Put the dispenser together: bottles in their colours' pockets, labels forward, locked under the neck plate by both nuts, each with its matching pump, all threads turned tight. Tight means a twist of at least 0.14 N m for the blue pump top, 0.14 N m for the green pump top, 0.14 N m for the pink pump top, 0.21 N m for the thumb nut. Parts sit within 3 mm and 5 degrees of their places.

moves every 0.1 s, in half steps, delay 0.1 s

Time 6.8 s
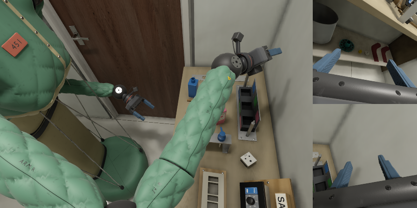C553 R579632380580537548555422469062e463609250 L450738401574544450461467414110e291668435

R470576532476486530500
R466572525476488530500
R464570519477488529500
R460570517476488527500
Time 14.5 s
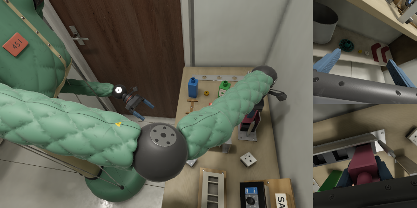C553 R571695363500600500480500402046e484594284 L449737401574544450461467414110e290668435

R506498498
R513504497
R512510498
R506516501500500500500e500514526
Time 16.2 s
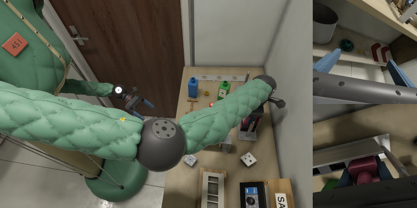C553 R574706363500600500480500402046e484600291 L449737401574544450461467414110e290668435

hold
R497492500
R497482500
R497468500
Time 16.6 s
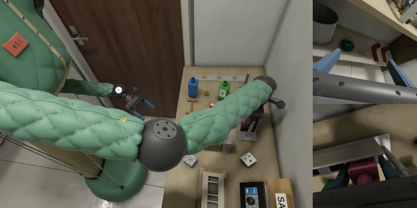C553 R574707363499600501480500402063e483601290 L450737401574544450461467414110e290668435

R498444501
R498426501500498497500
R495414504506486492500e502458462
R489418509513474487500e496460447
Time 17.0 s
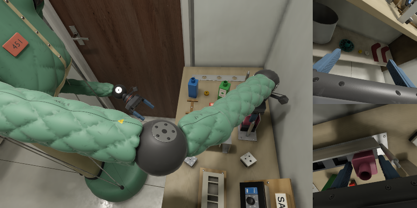C553 R574697363500600501481501402063e484596286 L449737401574544450461467414110e290668435

R478430520516464482500e488472440
R464444532518458478500e484484439
R456466544518458475500
R452484552515460475500
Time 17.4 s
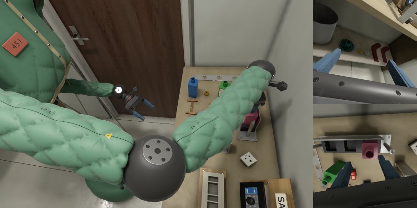C553 R570683367511599512505512401063e482588273 L449737401574544450461467414110e290668435

R450498559514460473500
R454504563513458471500
R458510563512460470500e488522489
R461514566510462468500e492526499
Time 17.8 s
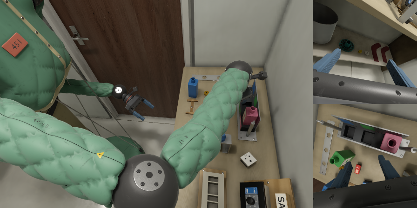C553 R560682378524593528537518409063e479590265 L449737401574544450461467414110e290668435

R462516567511462466500e493530503
R465518567509464464500
R471518562508466465500
R476520556505472468500
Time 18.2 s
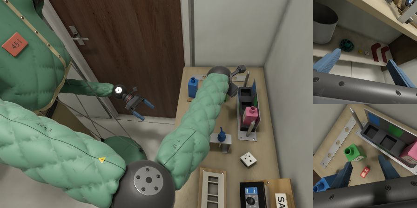C553 R553685392536583542563511424063e477596265 L449737401574544450461467414110e290668435

R486514540503480475500
R490510526501488486500
R496502511502494493500
R497500503500498497500
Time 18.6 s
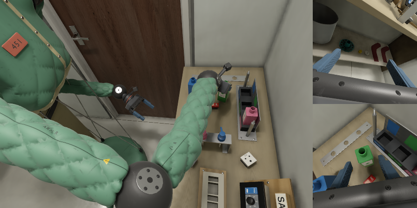C553 R550689400543575550576501435063e475603267 L449737401574544450461467414110e290668435

hold
R498496501
hold
hold
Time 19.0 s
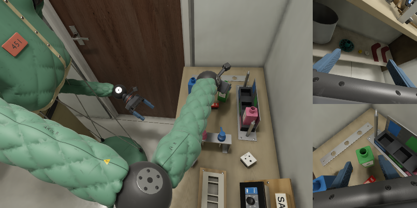C553 R550689401543575551576500436063e475603267 L449737401574544450461467414110e290668435

hold
R498498501
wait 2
R497498500
hold
R498502501500498500500
R501508504500496500500
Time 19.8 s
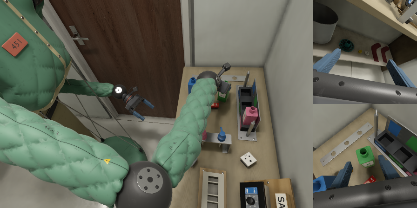C553 R550690401543575551576500436063e475603267 L449737401574544450461467414110e290668435

R506522508500492500500
R511540514500488500500e517492537
R515550519500486500500e522492549
R516550523500488500500e520496553
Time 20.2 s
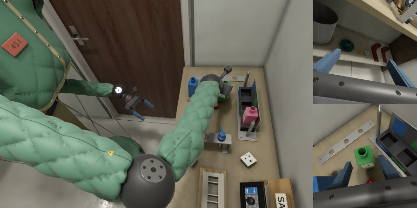C553 R552696403539575554581500441063e477603271 L449737401574544450461467414110e290668435

R516544523500492500500e516502551
R513536523e513508551
R511526520
R506518513
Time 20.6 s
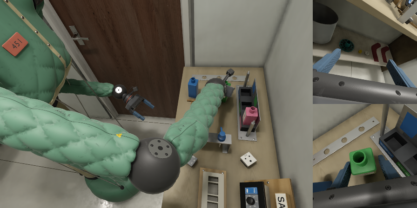C553 R556706407536575556583500445063e480603280 L449737401574544450461467414110e290668435

R502508509
hold
hold
hold
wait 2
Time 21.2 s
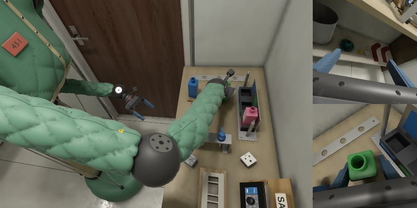C553 R557708409537575556583500445063e480605284 L449737401574544450461467414110e290668435

R494498499
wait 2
R497496500
hold
R497496500500498500477
hold
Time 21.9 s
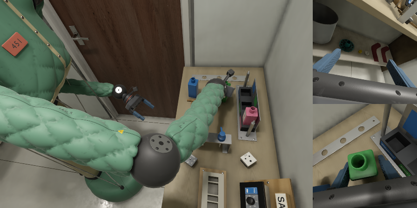C553 R556708409536575556583500445063e480605284 L449737401574544450461467414110e290668435

hold
hold
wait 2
R497494500
R497486500500502500490
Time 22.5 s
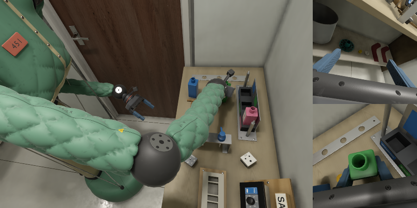C553 R556708409536575556584500445046e480604284 L449737401574544450461467414110e290668435

R497476497498506501500
R502466490495518504500
R509462480494532508500
R515460475492542509500
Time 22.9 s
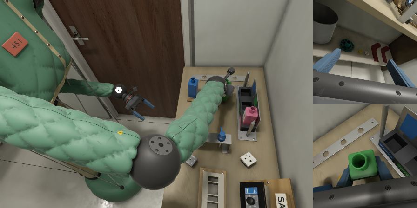C553 R557704408538576553581501441046e480604282 L449737401574544450461467414110e290668435

R519464472492544509500e498506501
R522466470492544506500e501502504
R525468467495544504500e502504509
R525472464496546501500e499508508
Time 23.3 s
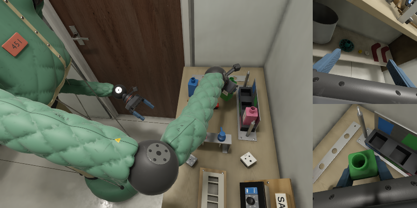C553 R561697402546581535559501419046e479606280 L449737401574544450461467414110e290668435

R528474464497546500500e500508513
R529480463497544497500
R531482462498544494500
R531488462499544493500
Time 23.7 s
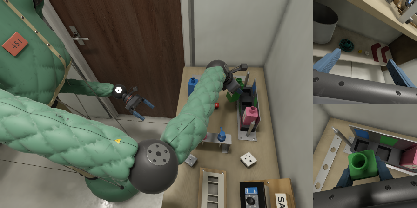C553 R567692395555582517530500405046e478607281 L449737401574544450461467414110e290668435

R534490462500546490500e501516527
R535496464501544489500
R533502468500540487500
R524506475501532489500
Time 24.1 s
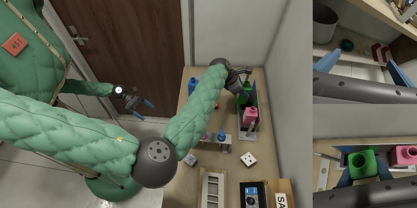C553 R575691387562578498498499400046e478610285 L449737401574544450461467414110e290668435

R513506487501522492500
R505500493
R500498497
hold
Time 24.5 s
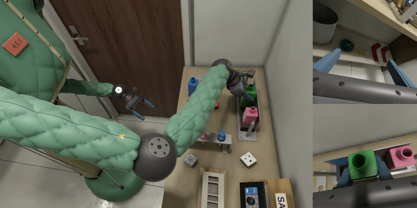C553 R579693384565575488481500402046e477614289 L449737401574544450461467414110e290668435

hold
R506500498500502500500
R513506497
R512512498501500502500e502504519
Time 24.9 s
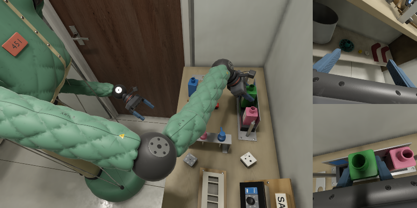C553 R580693383565575487481500402046e478614289 L449737401574544450461467414110e290668435

R504516499e503504516
R500518500
R499522498
R499530498
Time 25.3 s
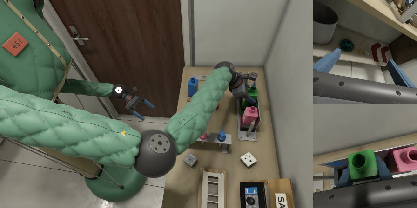C553 R581698383565575488481500402046e477616292 L449737401574544450461467414110e290668435

R497538500
R497530500
R497516500
R497506500
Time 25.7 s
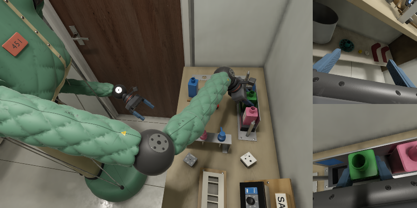C553 R581704383565575488481501402046e476619294 L449737401574544450461467414110e290668435

hold
hold
hold
hold
R497498500500500500517
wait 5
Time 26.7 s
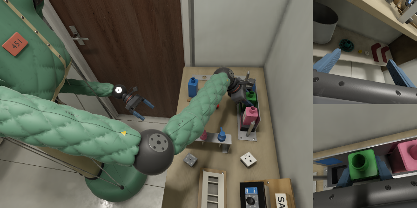C553 R581705383565575488481500402046e476620294 L449737401574544450461467414110e290668435

hold
hold
hold
R492488499e504492502
R483478501
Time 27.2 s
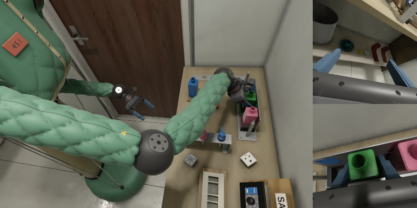C553 R581705383565575488481501402063e476620294 L449737401574544450461467414110e290668435

R468460505
R455448508
R449438513501504502500e502486477
R442438521503508500500e506484488
